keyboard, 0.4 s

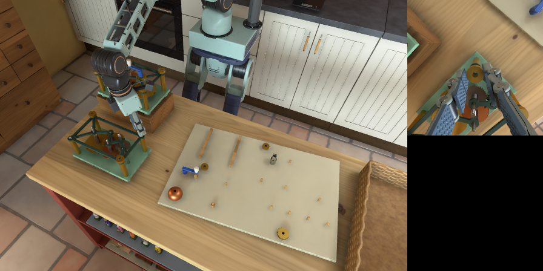R -213 723 626, 10 99 7, 56 0 -83, 27. Base. Camera 1703, 1 77 63, 100 -1 0

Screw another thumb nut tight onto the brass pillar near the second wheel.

> f5 x27
